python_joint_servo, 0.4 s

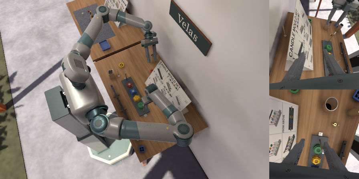R joints 99 38 -110 134 84 -75 5, 430 -153 1053, 0 1 -100, -100 0 0, 60. L joints 99 46 -105 93 139 -62 -46, 597 136 1160, -19 -68 -71, -94 -9 34, 56. Torso joints 842. Base. Camera 166 -588 2335, 15 43 -89, 90 -44 -6
right.servo_j([1.720, 0.671, -1.912, 2.343, 1.474, -1.306, 0.091])
right.gripper.move(0.060)
left.servo_j([1.720, 0.805, -1.841, 1.628, 2.423, -1.085, -0.807])
left.gripper.move(0.056)
torso.move(0.842)
base.move(0.000, 0.000, 0.000)

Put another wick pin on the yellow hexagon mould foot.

right.servo_j([1.764, 0.887, -1.947, 2.336, 1.495, -1.323, -0.136])
left.servo_j([1.473, 0.632, -1.572, 1.398, 2.520, -1.064, -0.815])
torso.move(0.843)
